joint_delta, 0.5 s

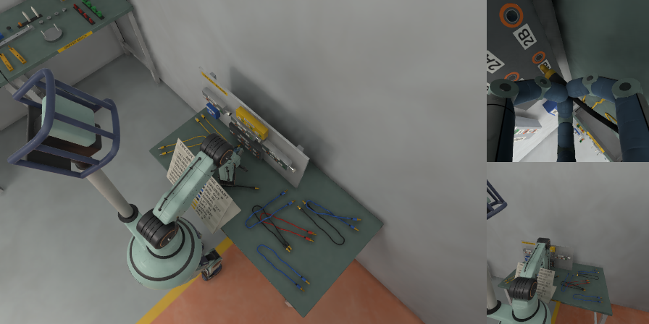R joints -6 58 117 147 63 59, 537 181 818, 68 56 -47, -73 53 -43, 2, tips 0 -9 129, 9 1 134, -9 2 134. Torso joints 304. Base. Camera 63 -427 2278, 28 32 -90, 72 -69 -2

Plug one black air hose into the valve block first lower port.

R514498471439464543498t500504498i485495489m514495490
